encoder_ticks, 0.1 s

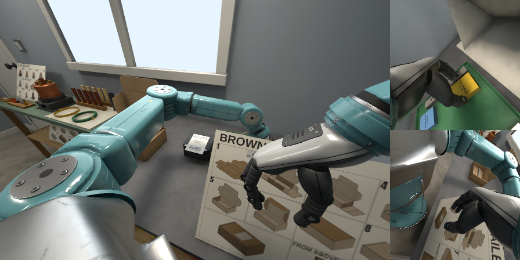R joints 111 3 -64 99 110 -93 1, 338 62 1037, -7 -28 -96, -25 93 -26, 40, tips 15 20 125, 21 74 126, 4 75 125. L joints 106 45 -98 93 102 -47 -19, 583 149 852, 0 0 -100, -48 88 0, 60, tips 15 -10 124, 21 -84 125, 4 -84 125. Torso joints 181. Base. Head 51 35. Camera 179 69 1250, 51 64 -58, 78 -62 0
3316,2080,1317,3169,3300,995,2055,40,15,20,125,21,74,126,4,75,125,3255,2564,929,3111,3212,1512,1835,60,15,-10,124,21,-84,125,4,-84,125,181,0,0,2048,2633,2451

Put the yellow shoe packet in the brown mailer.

3316,2080,1317,3169,3300,995,2055,40,15,20,125,21,75,126,4,75,125,3236,2564,927,3107,3204,1526,1825,62,15,-8,124,21,-85,125,4,-86,125,181,0,0,2048,2632,2451
